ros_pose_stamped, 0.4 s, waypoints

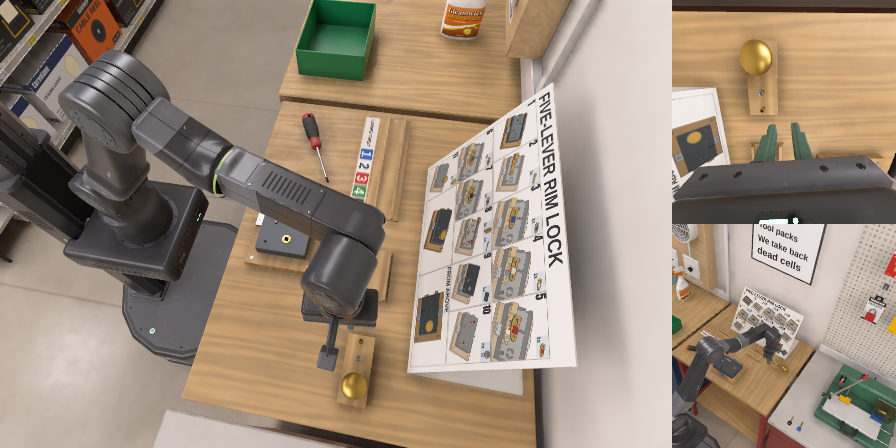R 633 -229 986, 0 0 -100, -100 -9 0, 20. Base. Camera 681 -398 1672, -12 46 -88, 98 18 -4
pose: {position: {x: 0.6333, y: -0.2289, z: 0.9857}, orientation: {x: 0.738, y: -0.675, z: -0.001, w: 0.001}}
gripper: {position: 0.0203}
base: {forward: 0.0000, left: 0.0000, turn_left: 0.000}

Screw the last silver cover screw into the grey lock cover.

pose: {position: {x: 0.6683, y: -0.2724, z: 0.9758}, orientation: {x: 0.924, y: -0.381, z: 0.001, w: 0.000}}
base: {forward: 0.0000, left: 0.0001, turn_left: 0.000}
